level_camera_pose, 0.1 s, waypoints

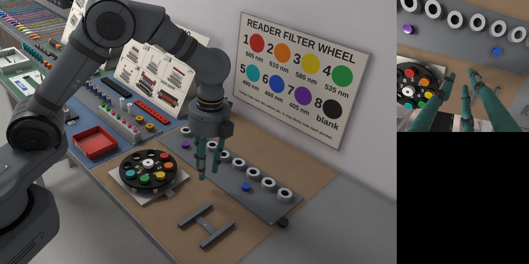R 37 633 708, -1 100 -1, 99 1 17, 38. Base. Camera 705, 2 59 81, 100 -3 0
R509658427499600499599501517038 B500500500

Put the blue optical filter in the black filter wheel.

R518660427500600500599500516038
